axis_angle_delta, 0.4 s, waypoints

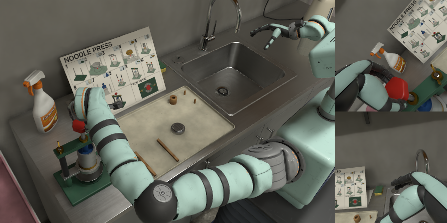R 396 -273 344, 34 73 -60, 92 -40 3, 81, tips 13 -10 103, 18 89 104, 3 90 105. L 508 465 285, 4 0 -100, -100 6 -4, 43, tips 13 -12 104, 18 -67 106, 4 -68 105. Base. Camera -88 760 996, 47 -53 -71, -69 -72 8

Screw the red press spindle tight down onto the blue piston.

right position: 0.0 0.0 0.0
left position: 0.5 0.2 0.4; rotation: -0.10 -1.00 0.00 3.8; gripper: 2.9; thumb: 0.1 -0.7 0.0; index: -0.1 0.5 0.0; middle: 0.0 0.3 0.0
base: 0.0 0.0 0.0
